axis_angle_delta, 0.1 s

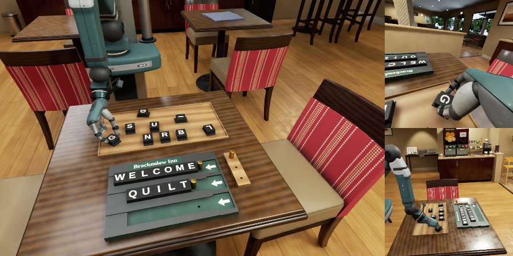R 493 -73 786, 42 35 -83, 64 -77 0, 22, tips 15 21 125, 15 71 125, 7 45 65. Camera 1182 -1 1328, -74 25 -62, 32 95 1

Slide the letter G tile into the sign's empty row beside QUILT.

position: 0.0 0.1 0.8; rotation: -0.69 0.16 0.71 2.5; gripper: 3.3; thumb: 0.0 -0.8 0.0; index: 0.0 0.8 0.0; middle: 0.0 -0.1 0.3
